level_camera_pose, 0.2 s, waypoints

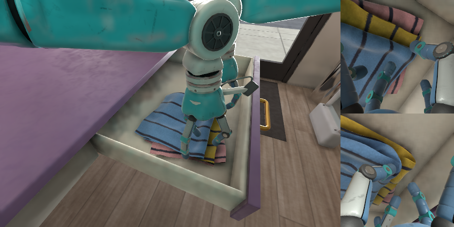R 134 273 321, 13 98 -13, 75 -18 -64, 30, tips 0 -12 123, 95 0 109, 0 31 123, -95 0 109. L 74 273 205, 13 99 -11, 74 -17 -65, 30, tips 0 31 123, 93 0 111, 0 -12 123, -64 0 123. Base. Head -8 45. Camera 1020, 0 71 71, 100 0 0
R533568330513598487575482436030t500500500i500500500m500500500r500500500 L519568301513599489574483435030t500500500i500500500m500500500r500500500 B500500500 E500500

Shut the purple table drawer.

R535566329518597484574476437030t500501500r501500501 L520566301518597486573477436030
